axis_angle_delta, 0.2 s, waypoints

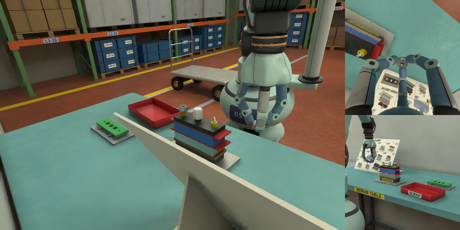R 466 134 140, 0 -1 -100, 27 96 -1, 21, tips 0 -19 146, 16 7 145, -16 10 145. Base. Camera 898 211 357, -74 -52 -42, -55 83 -7

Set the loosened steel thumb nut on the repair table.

position: -0.3 2.2 -3.6; rotation: 0.00 -0.01 -1.00 21.5; gripper: 0.6; thumb: 0.0 1.8 -0.9; index: -2.1 -1.2 -1.3; middle: 1.9 -1.4 -1.3
base: 0.0 0.0 0.0
